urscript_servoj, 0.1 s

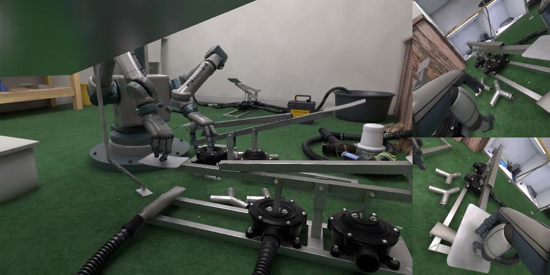R joints 142 -5 0 86 28 -35 -24, 634 -150 206, -12 -12 -99, 92 36 -15, 15, tips 15 32 122, 24 62 123, 6 63 123, -9 31 79, -18 32 71. L joints 130 23 48 114 43 77 -82, 565 58 193, 22 -2 -98, -91 -37 -19, 60, tips 15 -10 122, 24 -85 123, 6 -85 123, -9 -31 79, -18 -32 70. Torso joints 10. Camera 1439 -478 495, -82 51 -26, 53 85 0
servoj([2.4856, -0.0905, -0.0026, 1.4975, 0.4810, -0.6042, -0.4144]) # right
rq_move(214) # right
set_thumb([0.015, 0.032, 0.122]) # right
set_index([0.024, 0.062, 0.123]) # right
set_middle([0.006, 0.063, 0.123]) # right
set_ring([-0.009, 0.031, 0.079]) # right
set_little([-0.018, 0.032, 0.071]) # right
servoj([2.2757, 0.4005, 0.8439, 1.9916, 0.7462, 1.3456, -1.4313]) # left
rq_move(90) # left
set_thumb([0.015, -0.010, 0.122]) # left
set_index([0.024, -0.085, 0.123]) # left
set_middle([0.006, -0.085, 0.123]) # left
set_ring([-0.009, -0.031, 0.079]) # left
set_little([-0.018, -0.032, 0.070]) # left
set_torso([0.010])

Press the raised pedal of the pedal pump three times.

servoj([2.5395, -0.1041, -0.0127, 1.4325, 0.4893, -0.7604, -0.3267]) # right
rq_move(205) # right
set_index([0.025, 0.069, 0.124]) # right
set_ring([-0.009, 0.030, 0.078]) # right
servoj([2.2746, 0.4001, 0.8438, 1.9902, 0.7477, 1.3453, -1.4329]) # left
rq_move(89) # left
set_middle([0.006, -0.085, 0.124]) # left
set_ring([-0.009, -0.031, 0.078]) # left
set_little([-0.017, -0.033, 0.070]) # left
